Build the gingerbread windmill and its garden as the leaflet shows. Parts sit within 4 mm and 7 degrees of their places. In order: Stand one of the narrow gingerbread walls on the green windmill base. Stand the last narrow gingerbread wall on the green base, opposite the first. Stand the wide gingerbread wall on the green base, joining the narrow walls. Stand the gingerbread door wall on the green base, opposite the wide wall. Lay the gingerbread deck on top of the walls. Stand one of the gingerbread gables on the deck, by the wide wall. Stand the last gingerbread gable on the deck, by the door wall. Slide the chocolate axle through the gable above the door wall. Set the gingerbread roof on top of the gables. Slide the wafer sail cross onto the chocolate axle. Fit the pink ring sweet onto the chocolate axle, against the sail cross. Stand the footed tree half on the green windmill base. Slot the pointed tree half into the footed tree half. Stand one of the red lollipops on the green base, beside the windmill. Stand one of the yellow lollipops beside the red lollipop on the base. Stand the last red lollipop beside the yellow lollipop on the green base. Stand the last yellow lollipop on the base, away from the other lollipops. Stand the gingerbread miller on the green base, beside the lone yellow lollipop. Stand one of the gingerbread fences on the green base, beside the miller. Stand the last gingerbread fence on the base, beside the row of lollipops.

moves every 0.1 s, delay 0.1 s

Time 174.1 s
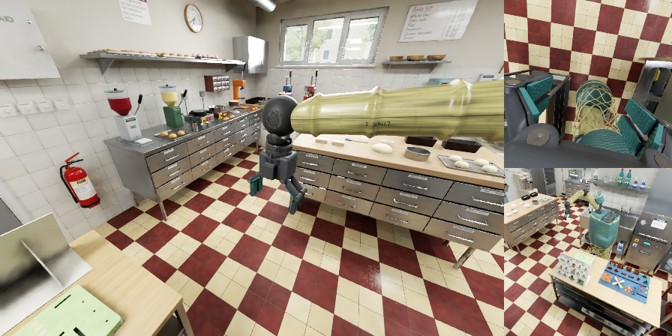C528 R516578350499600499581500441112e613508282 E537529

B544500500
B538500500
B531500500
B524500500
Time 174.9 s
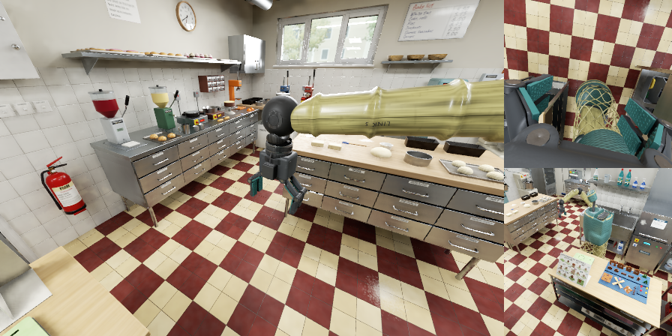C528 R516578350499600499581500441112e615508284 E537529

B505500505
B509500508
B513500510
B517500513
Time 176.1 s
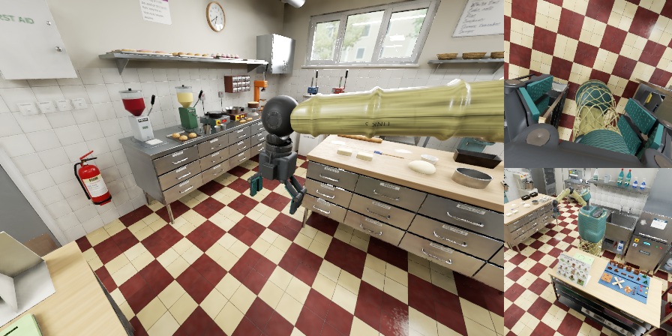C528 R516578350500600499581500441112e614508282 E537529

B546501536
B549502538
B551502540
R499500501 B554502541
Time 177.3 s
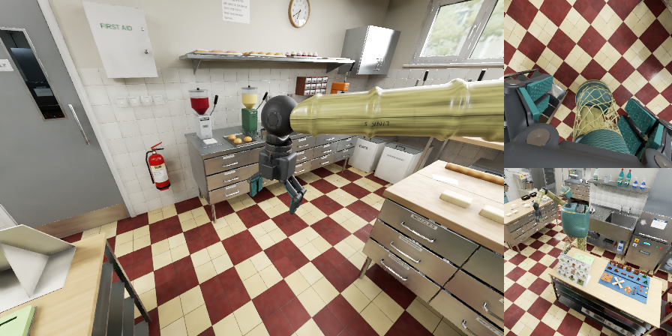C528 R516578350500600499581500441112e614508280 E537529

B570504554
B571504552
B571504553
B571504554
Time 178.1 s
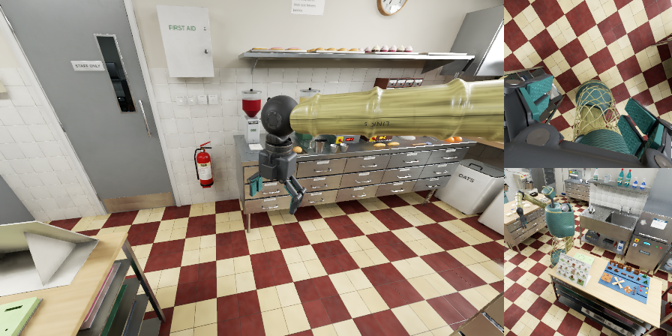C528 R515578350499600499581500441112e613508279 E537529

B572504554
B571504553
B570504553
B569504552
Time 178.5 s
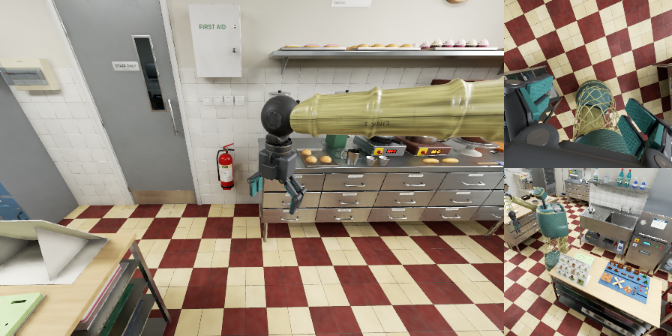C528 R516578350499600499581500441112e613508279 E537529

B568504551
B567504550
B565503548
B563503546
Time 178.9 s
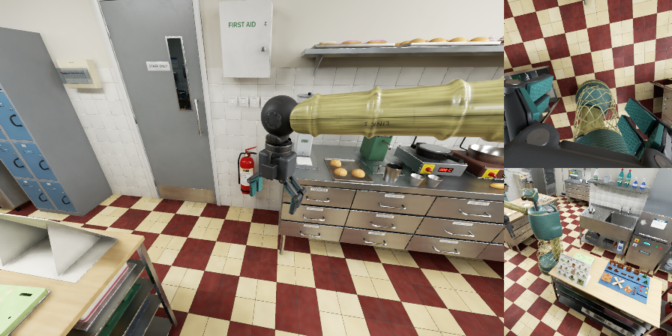C528 R515578350499600499581500441112e614508280 E537529

B562503547
B560503545
B558503542
B556502540
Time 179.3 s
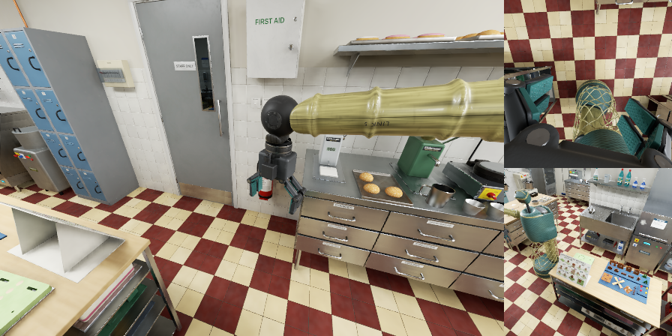C528 R515578350499600499581500441112e614508280 E537529

B553502538
B551502538
B548502535
B545502532
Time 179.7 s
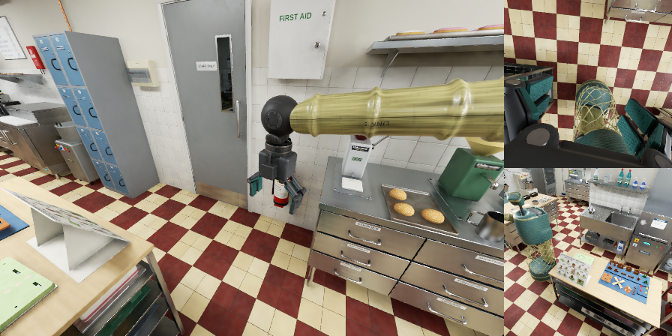C528 R516578350500600499581500441112e614508281 E537529

B543501530
B540501528
B536501527
B533501524
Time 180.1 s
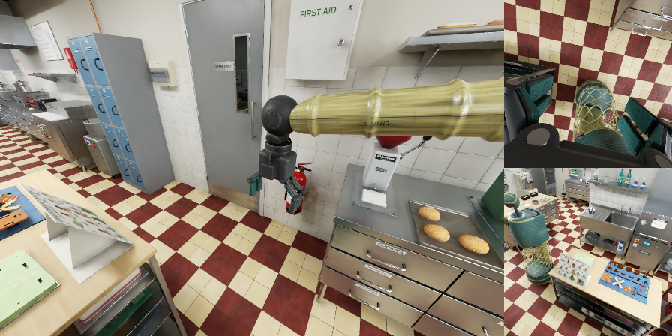C528 R515578350499600499581500441112e614508282 E537529

B530501521
B527500518
R501500499 B524500515
B520500514
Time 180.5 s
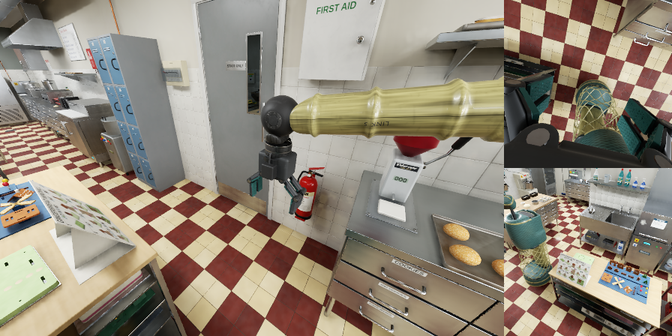C528 R516578350500600499580500441112e614508283 E537529

B516500512
B513500510
B509500509
R500499500 B506500506
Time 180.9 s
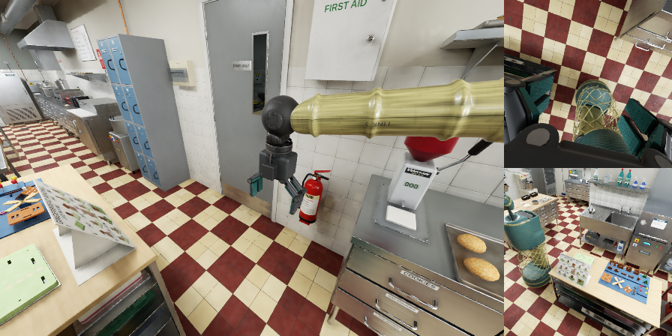C528 R516578350500600499581500441112e615508284 E537529

hold
B502500504
B505500506
B509500508
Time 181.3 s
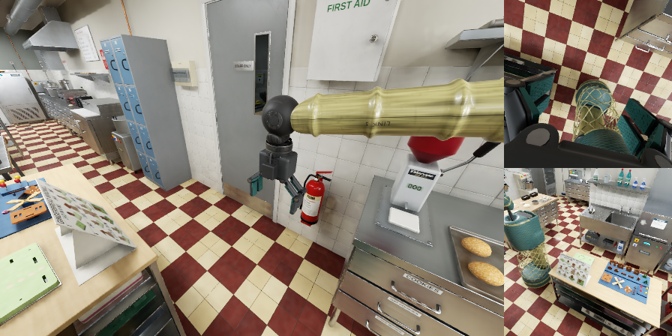C528 R516578350500600499581500441112e615508285 E537529

B512500510
B516500511
B520500514
B523500517
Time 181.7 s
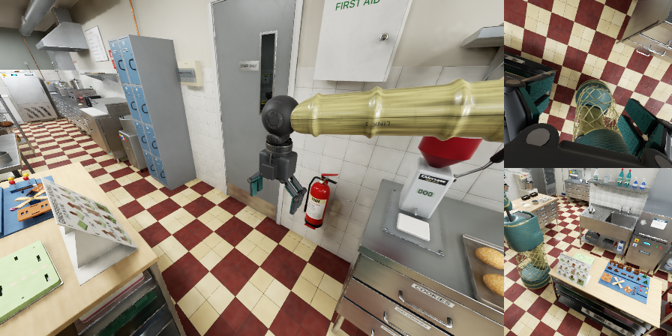C528 R516578350500600499581500441112e615508283 E537529

B527500519
B531501522
B534501525
R499501501 B538501526
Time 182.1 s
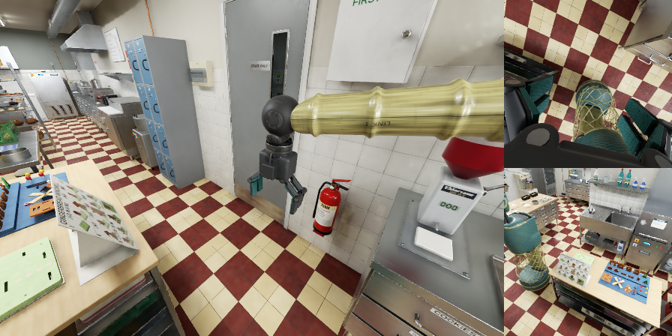C528 R516578350500600499581500441112e614508282 E537529

B541501529
B544501532
B547501535
B549502537
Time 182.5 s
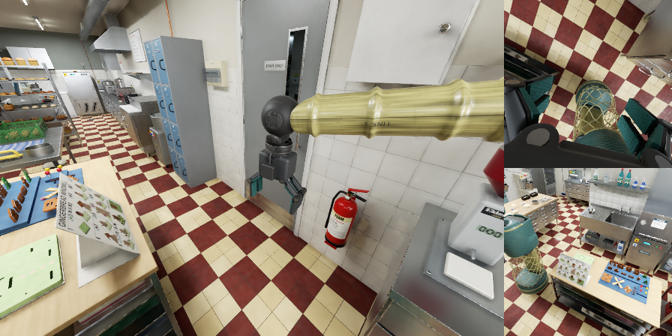C528 R516578350500600499581500441112e614508281 E537529

B552502540
B555502540
B557502542
B559502544
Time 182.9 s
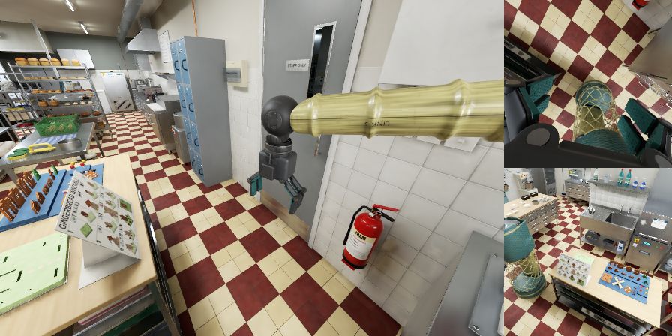C528 R516578350500600499581500441112e614508280 E537529

B562503546
R499500501 B564503548
B565503547
B566503549
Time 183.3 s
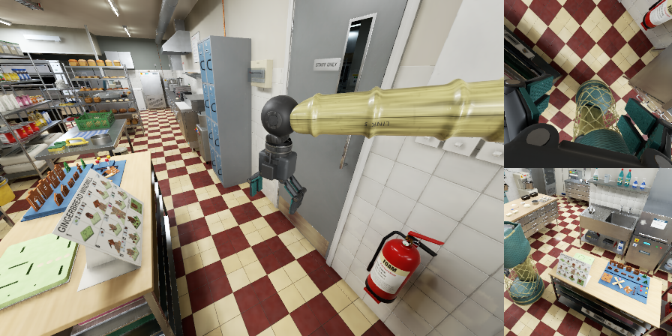C528 R516578350500600499580500441112e614508280 E537529

B568503550
B569504551
B570504553
B571504551
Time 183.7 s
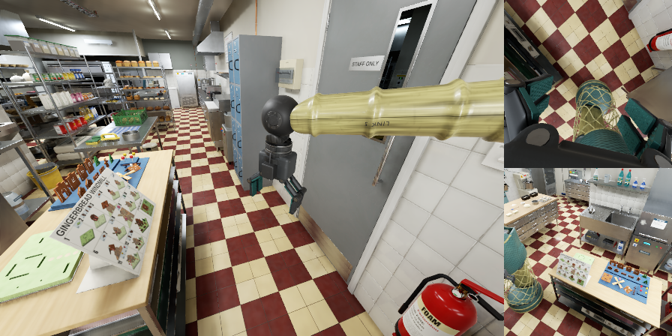C528 R516578351499600499581500441112e613508279 E537529

B571504551
B572504552
B572504552
B572504552
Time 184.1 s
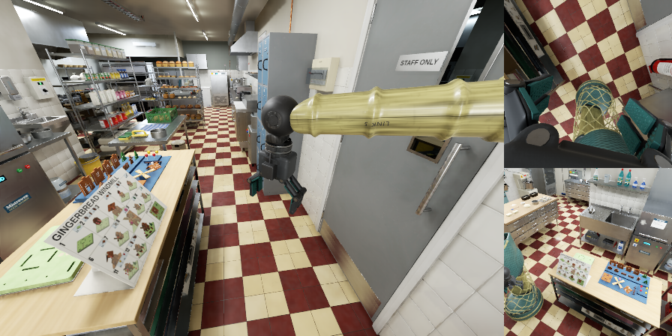C528 R516578351499600499581500441112e614508279 E537529

B572504552
B571504551
R499500500 B570504550
B570503550
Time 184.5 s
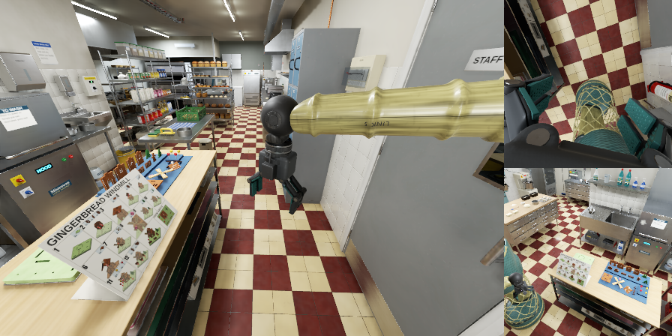C528 R516578350499600499581500441112e613508279 E537529

B569503549
B568503549
B567503548
B565503547
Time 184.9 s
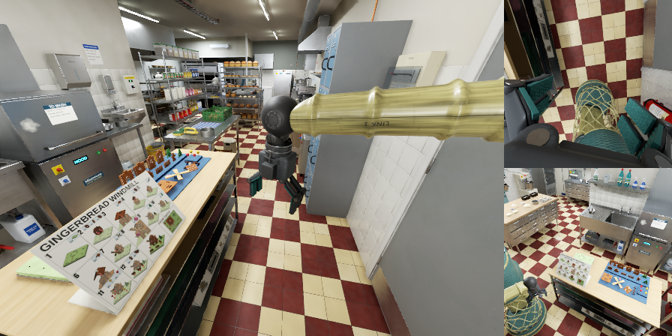C528 R516578350499600499581500441112e613508280 E537529

B563503545
B561503543
B559502542
B557502540
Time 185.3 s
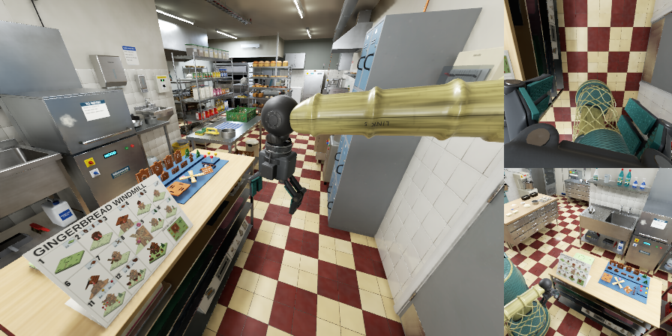C528 R515578350500600499581500441112e614508280 E537529

B554502540
B552502537
B549502535
B546502533
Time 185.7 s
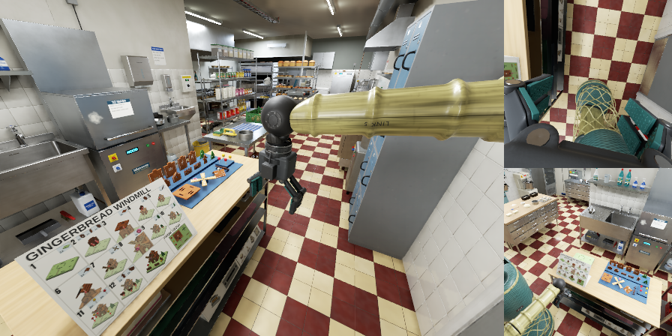C528 R516578350500600499581500441112e614508281 E537529

B544501530
B541501528
B537501527
B534501524
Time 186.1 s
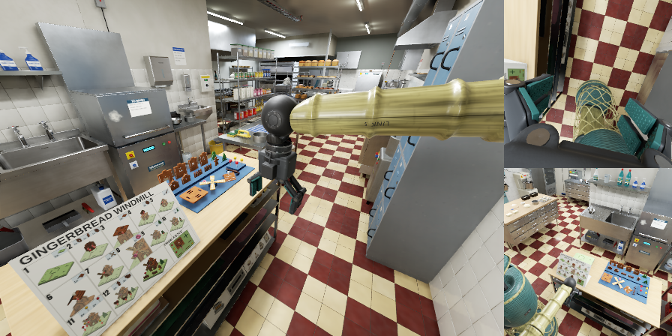C528 R515578350499600499581500441112e614508282 E537529

B530501521
B527501519
R501500499 B524501516
B520500512
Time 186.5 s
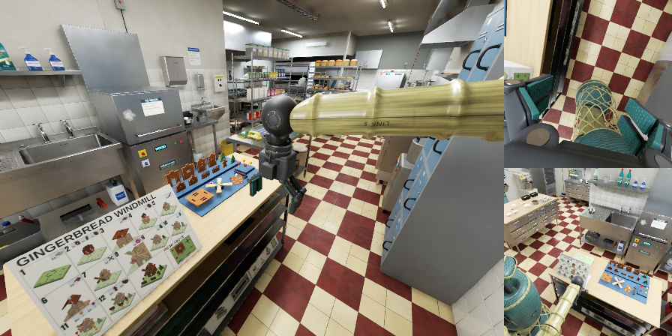C528 R516578350500600499581500441112e614508283 E537529

B516500510
B513500510
B509500508
B505500505
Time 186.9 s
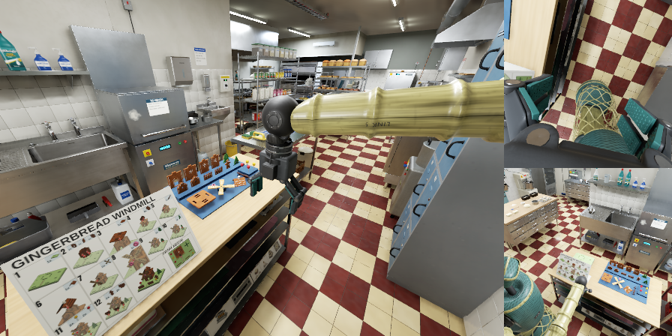C528 R516578350500600499581500441112e615509284 E537529

hold
hold
hold
hold
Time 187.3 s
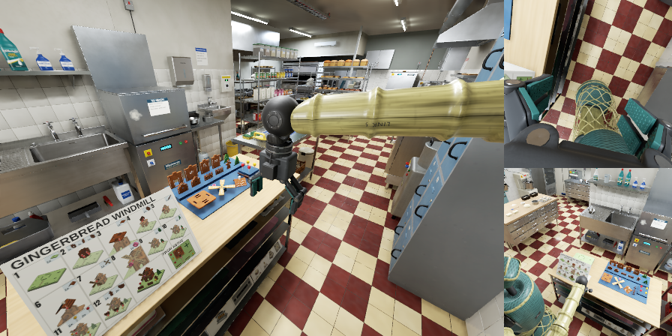C528 R516578350500600499581500441112e615509285 E537529

hold
hold
hold
E512503
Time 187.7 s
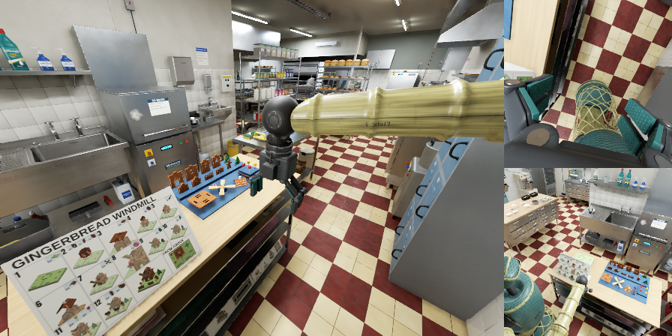C528 R516578350500600499581500441112e615509285 E537529

E537508
E563514
E575517
E563515
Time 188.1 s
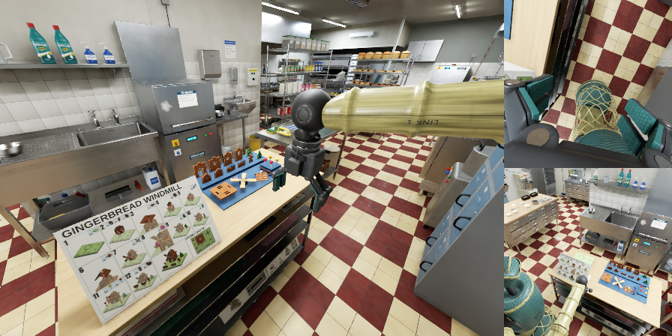C530 R536577346499600499569500428112e623508265 E546531

hold
hold
hold
hold
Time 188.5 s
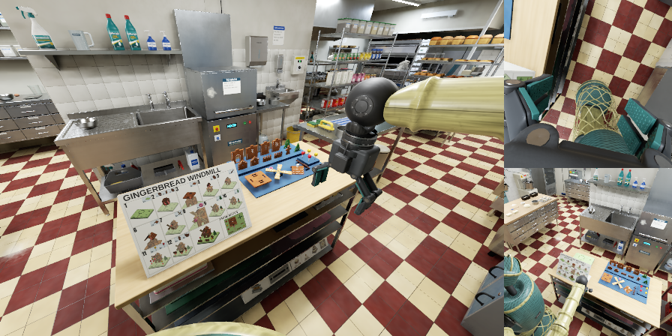C532 R556576338499600499556500417112e627507243 E556533

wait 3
R500499500
R500495500e500495500
R500490500e500490500
R499485500e500484500
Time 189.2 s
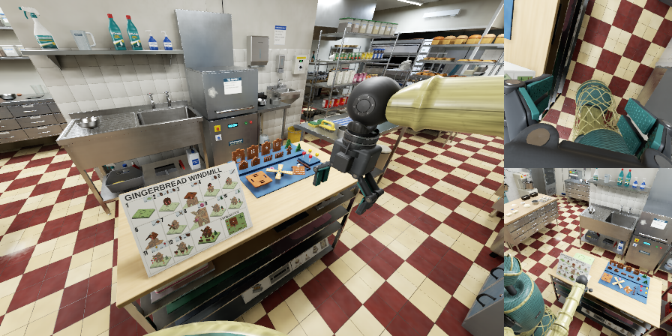C533 R556576338499600499556500417112e627507243 E557533

R499480500e500481500
R500476500e500478499
R500474500e499478499
R500478500e500480500
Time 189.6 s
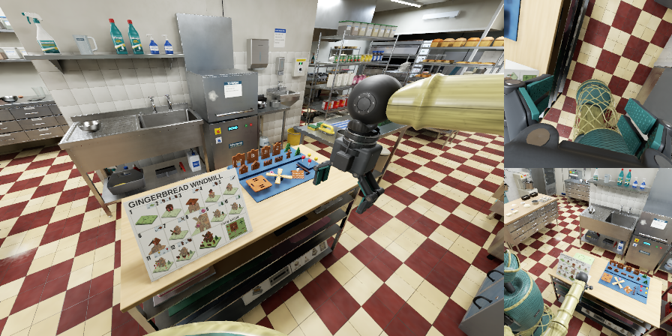C533 R556575338499600499556500417112e627508243 E557533

R500480500e500480500
R500481500e500480500
R500480500e500480500
R499479500e500480500
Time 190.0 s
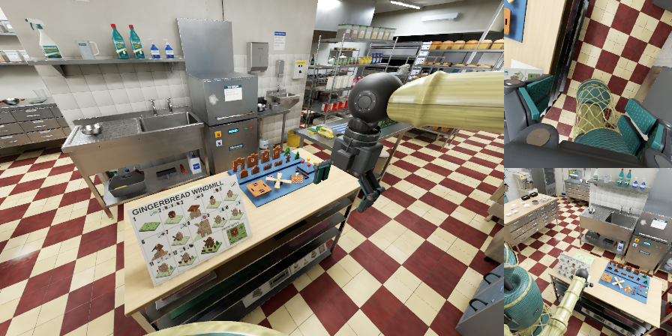C533 R556575338499600499556500417112e627507243 E557533

R499480500e500480500
R500481500e500480500
R500481500e500480500
R500480500e500480500
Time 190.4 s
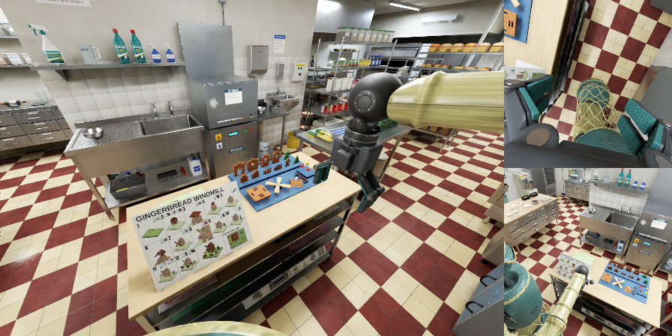C533 R556575338499600499556500417112e627507243 E557533

R500480500e500480500
R500480500e500480500
R499480500e500480500
R499480500e500481500
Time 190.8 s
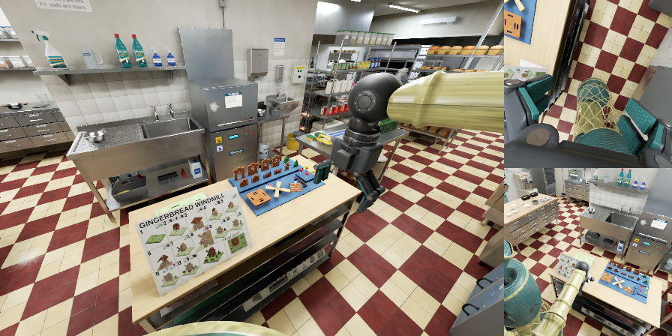C533 R556575338499600499556500417112e627507243 E557533

R500481500e500481500
R500481500e500481500
R500482500e500481500
R500485500e501483501
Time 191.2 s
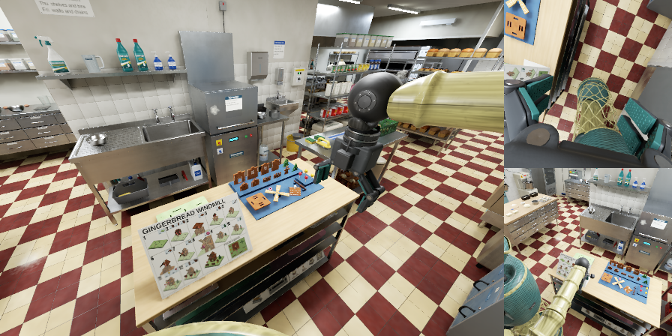C533 R556574338499600499556500417112e627507243 E557533

R500489500e501486502
Re501492501
hold
hold
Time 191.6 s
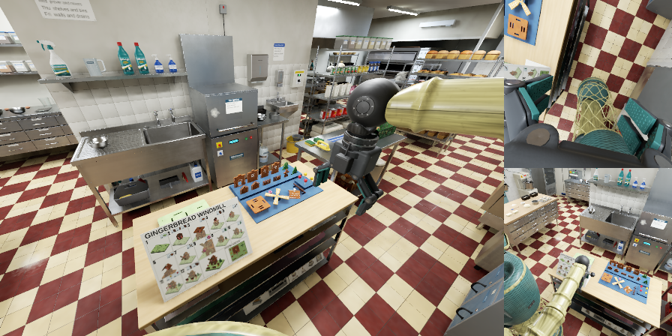C533 R556577338499600499556500417112e627507243 E557533

hold
hold
R499499500
B503500504
B510500512
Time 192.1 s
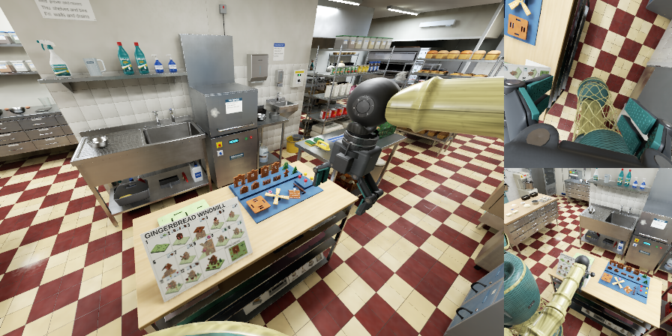C532 R556577338499600499556500417112e627507243 E557533

B517500523
B524501533
R501501503 B532501543
B538502550
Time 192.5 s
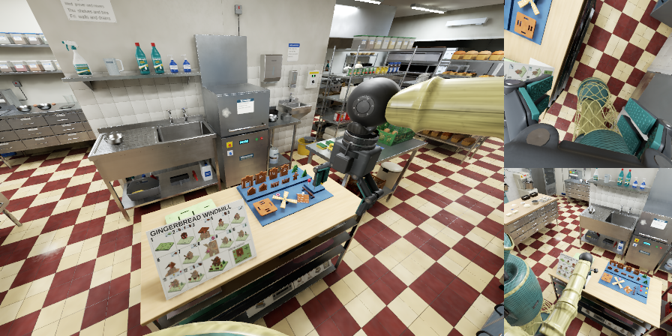C532 R556576338499600499556500417112e626507240 E557533

R500500502 B543502559
B548503565
R499500502 B552503571
R499501502 B555504573
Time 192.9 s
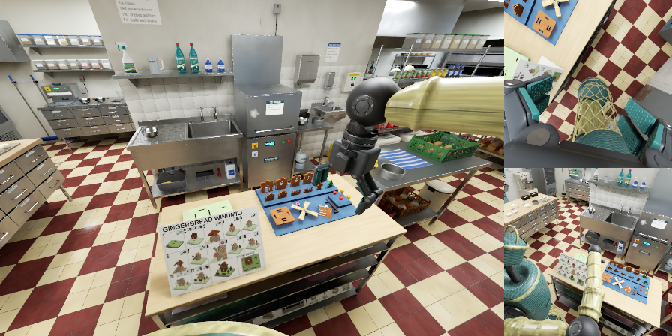C532 R556576339499600499556500417112e625507238 E557533

B557504577
B557504577
B556504576
B554504573
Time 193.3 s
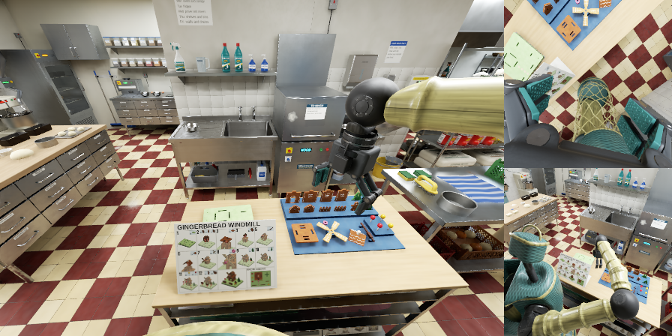C533 R556577339499600499556500417112e624507238 E556533

B551503569
B548503564
B543503559
B537502550
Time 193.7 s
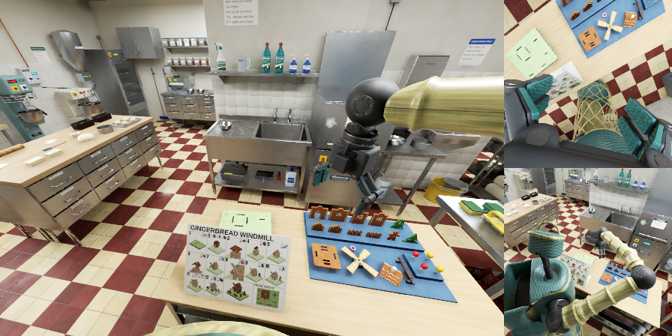C533 R556577339499600499556500417112e625507239 E557533

B531502540
B523501532
R499499498 B516501520
B508501511
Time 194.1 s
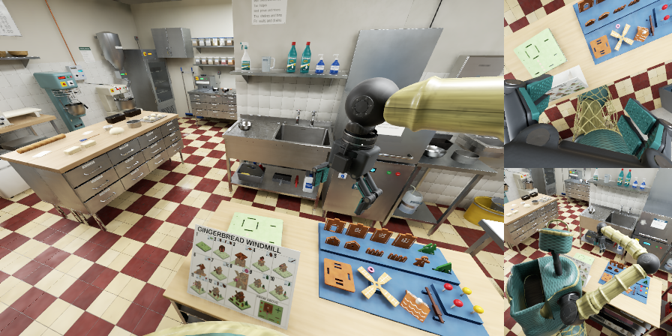C533 R556577338499600499556499417112e626507241 E556533

R500499498 B502501508
B500501517
R498499500 B499501531
B499501545
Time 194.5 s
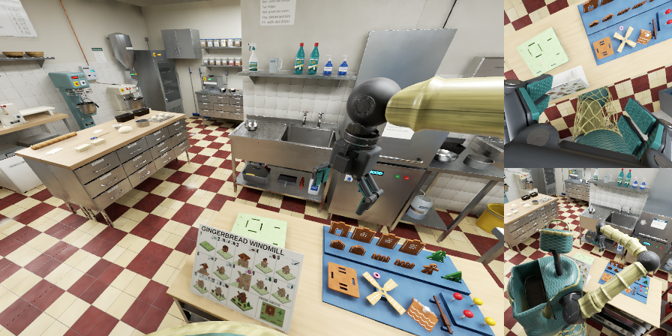C532 R556576339499600499556500417112e627507242 E557533

B500501556
R498500501 B500501564
B499501569
B499501572
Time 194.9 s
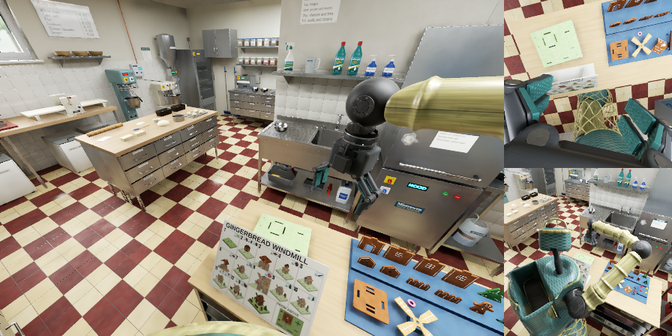C533 R556577338499600499556500417112e627507239 E557533

B499501571
B500501567
B500501560
B499501550
